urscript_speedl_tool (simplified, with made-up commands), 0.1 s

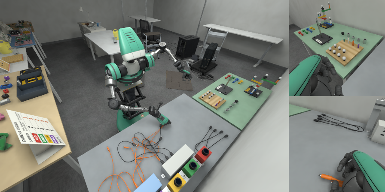R 233 943 683, 35 87 36, 72 0 -70, 12, tips 17 28 107, 18 66 108, 7 44 74, -10 40 66, -21 39 59. L 484 758 1078, 10 88 -47, -98 0 -20, 14, tips 17 -27 107, 17 -68 108, 6 -43 74, -10 -40 66, -21 -39 59. Base. Camera 1748, 2 68 74, 100 -2 0

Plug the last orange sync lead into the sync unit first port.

right: speedl(in_tool([0.011, 0.003, 0.023, 0.05, -0.04, -0.07]), a=5)
right: rq_move(223)
right: set_thumb([0.000, 0.000, 0.000])
right: set_index([0.000, 0.000, 0.000])
right: set_middle([0.000, 0.000, 0.000])
right: set_ring([0.000, 0.000, 0.000])
right: set_little([0.000, 0.000, 0.000])
left: speedl(in_tool([0.000, 0.000, 0.000, 0.00, 0.00, 0.00]), a=5)
left: rq_move(219)
left: set_thumb([0.000, 0.000, 0.000])
left: set_index([0.000, 0.000, 0.000])
left: set_middle([0.000, 0.000, 0.000])
left: set_ring([0.000, 0.000, 0.000])
left: set_little([0.000, 0.000, 0.000])
set_base([0.000, 0.000, 0.00])
